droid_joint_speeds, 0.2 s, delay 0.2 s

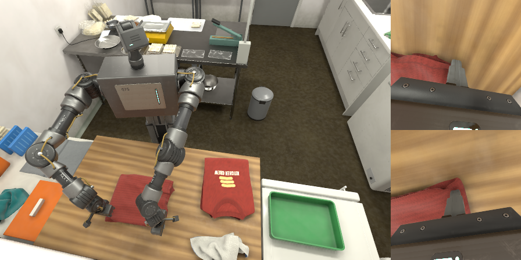R joints 82 23 -121 78 -56 -1 -21, 550 -238 21, 0 -1 -100, -21 -98 0, 0. L joints 75 -15 -135 25 -57 28 43, 622 57 16, 0 1 -100, 98 -20 -1, 0. Torso joints 899. Base. Camera 864 252 1143, -61 0 -79, 4 100 -3

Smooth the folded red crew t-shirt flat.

[0.01, 0.01, 0.00, 0.02, -0.01, -0.01, 0.01, 1.00, 0.01, 0.01, 0.03, 0.02, -0.01, -0.03, -0.01, 1.00, 0.000, 0.000, 0.000, 0.00]
